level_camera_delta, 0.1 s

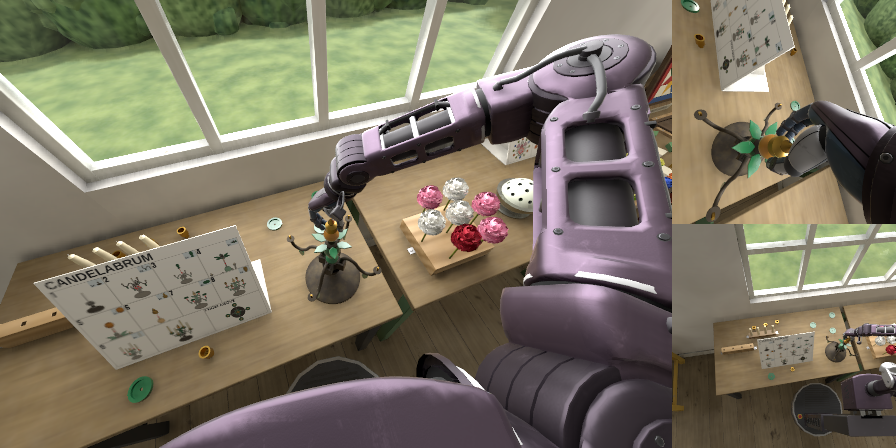R -12 453 310, 26 96 -13, -85 29 44, 32, tips 13 17 105, 20 61 106, 5 62 105, -8 33 54, -18 32 49. Base. Camera 754, 0 82 57, 100 0 0

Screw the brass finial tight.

R500500500499437500501t500500500i500501500m500500500r500500501l500500501 B500500500
